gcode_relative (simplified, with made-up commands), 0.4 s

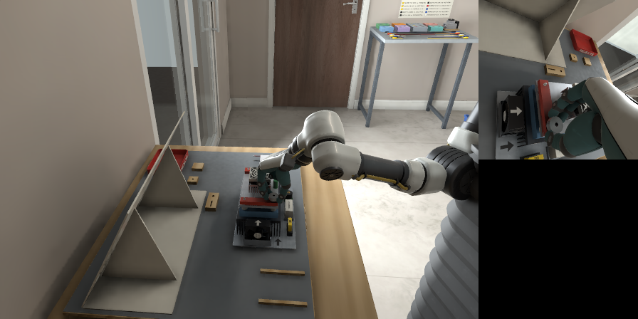R 506 -252 953, 0 0 -100, 64 -77 0, 17, tips 15 30 125, 24 62 126, 6 63 126, -10 40 66, -21 39 60. Base. Camera 703 396 1466, -15 -84 -52, -98 19 -2

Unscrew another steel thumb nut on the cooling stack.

G91 G1 X-0.2 Y-0.3 Z0.5 A0.0 B0.0 C35.7 S0.0
M100 (thumb) 0.9 11.5 -4.5
M100 (index) -0.7 -4.8 -2.5
M100 (middle) -1.0 -4.2 -3.3
M100 (ring) 0.0 -0.1 -3.8
M100 (little) 0.9 0.4 -3.8
